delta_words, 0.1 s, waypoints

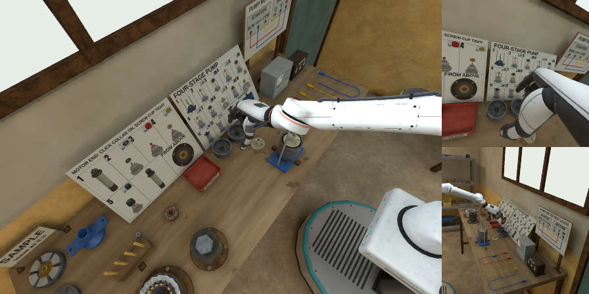R 13 625 459, -35 94 0, -32 -12 94, 72, tips 21 3 177, 22 130 178, 9 62 106, -14 57 94, -30 55 84. Base. Camera 802, -7 84 53, 100 8 0

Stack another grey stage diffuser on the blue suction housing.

R left 14 down 26 away 1 tipaway 1 cw 5 close 1t500500500i500500500m500500499r500500500l500500499
